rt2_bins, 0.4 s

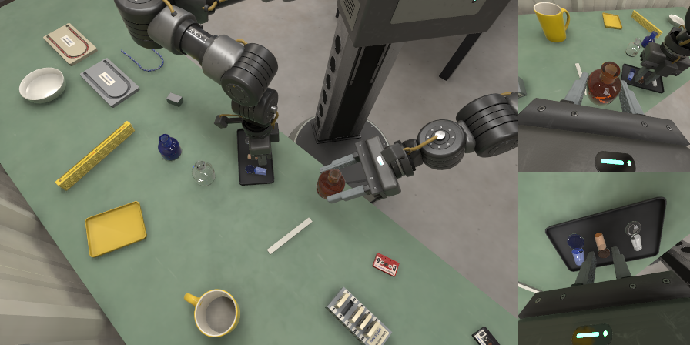R 324 -440 22, 0 6 -100, -100 8 0, 30. L 480 -321 136, 0 -87 -50, -100 0 0, 54. Camera 719 -492 707, -45 5 -89, 14 99 -2

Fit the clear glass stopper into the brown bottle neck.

0 116 121 147 152 129 140 175 128 128 128 128 128 128 153
